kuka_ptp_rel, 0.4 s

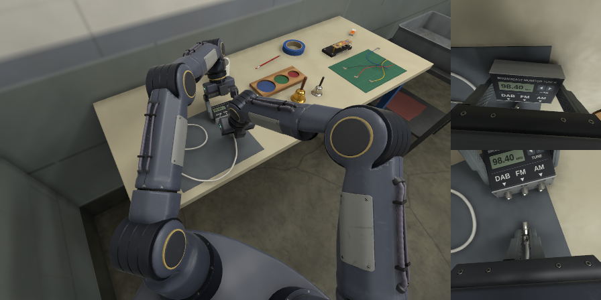R joints -35 67 14 70 -42 42 27, 512 217 21, 28 24 -93, 65 -76 0, 11. L joints 11 62 -5 39 -1 92 39, 598 293 24, -25 -30 -92, 77 -64 0, 100. Torso joints 488. Camera 40 32 641, 52 24 -82, 42 -91 0

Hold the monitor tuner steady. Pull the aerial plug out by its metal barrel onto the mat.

R: PTP_REL {A1 -0.59, A2 -0.10, A3 -0.83, A4 0.70, A5 -0.13, A6 -0.53, A7 1.92}
R: GRIP(0.0)
L: GRIP(75.0)
